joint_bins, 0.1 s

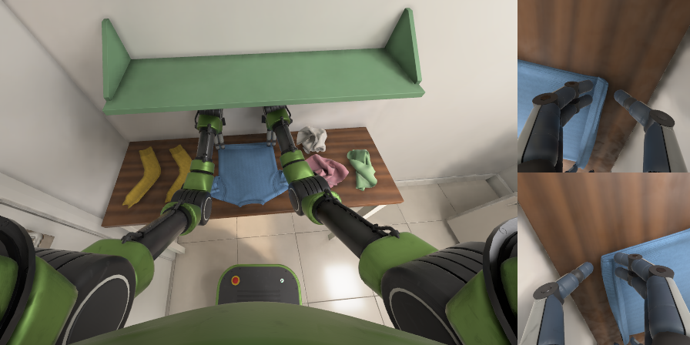R joints -16 39 65 -12 -73 -161, 711 -58 832, -12 -1 -99, -99 6 12, 30, tips 0 -24 145, 12 23 147, -12 23 146. L joints -5 32 77 -11 -78 -163, 690 183 833, -12 -1 -99, 97 22 -12, 30, tips 0 24 145, 12 -23 146, -12 -23 146. Torso joints 540. Base. Camera 104 1 1531, 52 0 -85, 0 -100 0

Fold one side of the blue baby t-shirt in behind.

128 128 128 128 128 128 59 128 128 128 128 128 128 128 128 128 128 128 128 128 129 128 59 128 128 128 128 128 128 128 128 128 128 128 128 128
